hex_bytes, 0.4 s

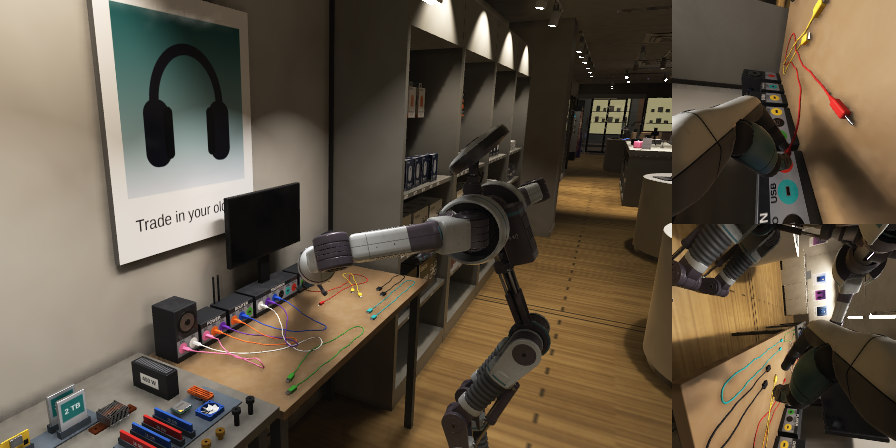R 422 697 2187, -74 66 -8, 0 -12 -99, 16, tips 21 33 153, 23 84 155, 9 54 92. L -147 776 1980, -62 66 43, -48 12 -87, 0, tips 19 -45 153, 25 -71 156, 9 -56 78. Base. Camera 835, 0 24 97, 100 -1 0

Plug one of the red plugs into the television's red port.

800800800800800800DD58008008008008008008008008007E8804817800800800FF1800800800800800800800800800800800800
